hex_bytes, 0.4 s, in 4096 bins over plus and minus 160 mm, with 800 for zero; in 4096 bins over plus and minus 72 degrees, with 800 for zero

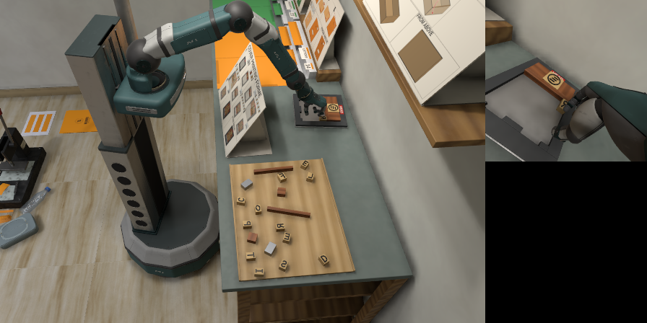R 311 1115 1188, -5 99 13, 100 6 -3, 22, tips 15 22 125, 15 75 126, 7 44 74. Base. Camera 1172, 0 77 63, 100 0 0

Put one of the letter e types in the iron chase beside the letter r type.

6928346887A27D87F5C748008008008057D87FE800800800800800800
